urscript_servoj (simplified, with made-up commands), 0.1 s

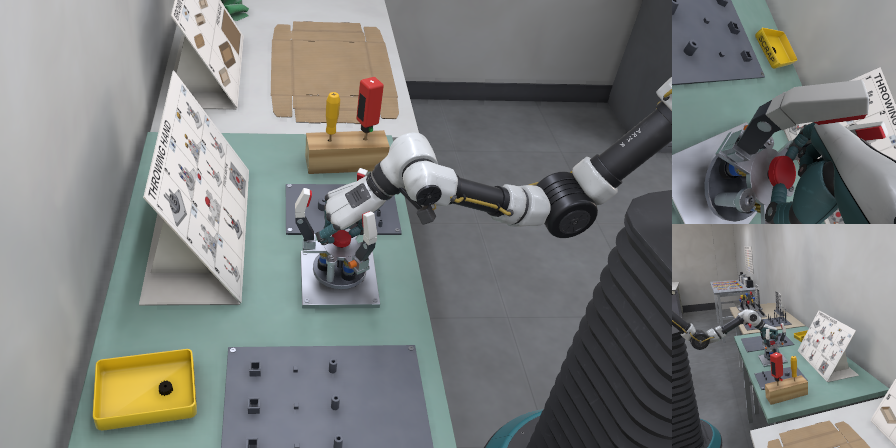R joints 32 4 82 -1 -71 -20, 615 -290 109, 10 -29 -95, 97 24 3, 18, tips 17 24 107, 17 69 108, 6 45 63, -10 42 56, -22 42 51. Torso joints 398. Base. Camera 917 653 1013, -22 -72 -66, -97 25 6
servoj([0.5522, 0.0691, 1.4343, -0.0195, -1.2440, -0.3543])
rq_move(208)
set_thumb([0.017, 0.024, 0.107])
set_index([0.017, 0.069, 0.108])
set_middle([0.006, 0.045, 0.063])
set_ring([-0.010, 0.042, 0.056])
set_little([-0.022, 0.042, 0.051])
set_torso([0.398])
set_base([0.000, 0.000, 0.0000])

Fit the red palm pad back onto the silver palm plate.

servoj([0.5626, 0.0751, 1.4253, 0.0013, -1.2761, -0.3628])
rq_move(247)
set_thumb([0.019, 0.038, 0.101])
set_index([0.020, 0.052, 0.101])
set_middle([0.006, 0.044, 0.063])
set_base([0.000, 0.000, -0.0004])
